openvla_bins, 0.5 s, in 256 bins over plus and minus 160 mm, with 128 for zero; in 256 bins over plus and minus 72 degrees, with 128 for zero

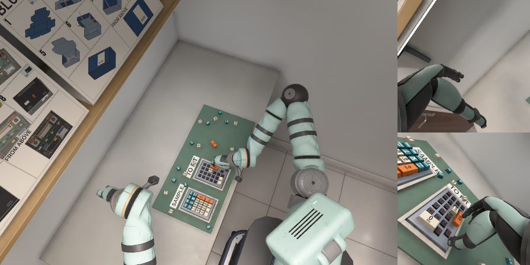R 96 156 1275, 2 46 89, -91 -35 21, 32, tips 13 9 104, 12 70 105, 6 37 62. L -223 195 819, 2 46 89, 92 34 -20, 81, tips 13 10 103, 18 -89 104, 3 -90 105. Base. Camera 2113, -3 -46 -89

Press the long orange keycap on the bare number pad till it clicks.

132 130 128 129 128 128 101 128 128 128 128 128 128 128 128 128 128 128 128 128 128 128 255 128 128 128 128 128 128 128 128 128 128 128 128
